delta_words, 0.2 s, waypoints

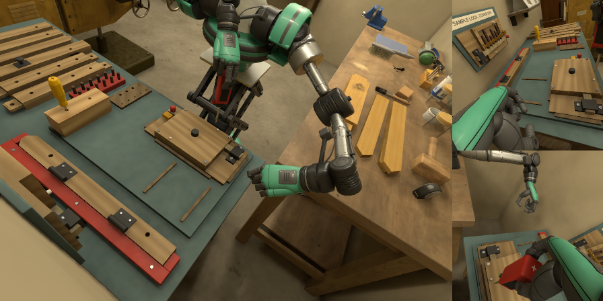R 92 429 627, 0 100 0, 15 0 -99, 36, tips 16 21 125, 23 72 125, 6 72 125, -10 43 56, -22 41 51. L 216 526 341, -4 93 36, 100 3 3, 12, tips 18 -28 107, 18 -66 108, 7 -44 74, -10 -40 66, -21 -39 59. Base. Camera 1515, 16 77 62, 98 -21 0

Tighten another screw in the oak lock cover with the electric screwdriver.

R right 37 up 3 near 25 tipnear 1 cw 7 close 15t501529491i498484496m499486495r500499500l500500500 L right 0 tipaway 0 open 1t500500501i500501501m500500500r500500500l500500499 B500500500
